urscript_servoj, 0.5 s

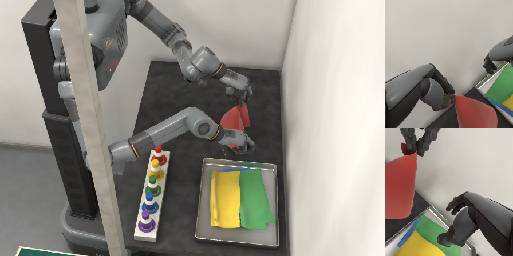R joints 13 29 -29 108 13 -58 25, 602 -134 195, 20 6 -98, 93 29 21, 60, tips 17 8 124, 27 85 125, 6 85 125, -13 40 67. L joints 32 26 -49 112 -2 -84 62, 582 24 284, 24 0 -97, -97 0 -24, 0, tips 16 -35 122, 24 -49 124, 6 -51 121, -14 -43 56. Torso joints 793. Base. Camera 650 -1233 1492, -13 66 -74, 98 22 2
servoj([0.2349, 0.5036, -0.5137, 1.8920, 0.2329, -1.0108, 0.4392]) # right
rq_move(95) # right
set_thumb([0.017, 0.008, 0.124]) # right
set_index([0.027, 0.085, 0.125]) # right
set_middle([0.006, 0.085, 0.125]) # right
set_ring([-0.013, 0.040, 0.067]) # right
servoj([0.5666, 0.4479, -0.8600, 1.9538, -0.0397, -1.4730, 1.0841]) # left
rq_move(255) # left
set_thumb([0.016, -0.035, 0.122]) # left
set_index([0.024, -0.049, 0.124]) # left
set_middle([0.006, -0.051, 0.121]) # left
set_ring([-0.014, -0.043, 0.056]) # left
set_torso([0.793])
set_base([0.000, 0.000, 0.0000])

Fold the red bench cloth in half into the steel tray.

set_thumb([0.017, 0.008, 0.123]) # right
set_middle([0.006, 0.086, 0.124]) # right
set_thumb([0.020, -0.060, 0.112]) # left
set_index([0.023, -0.034, 0.118]) # left
set_middle([0.006, -0.047, 0.119]) # left
set_ring([-0.013, -0.042, 0.056]) # left
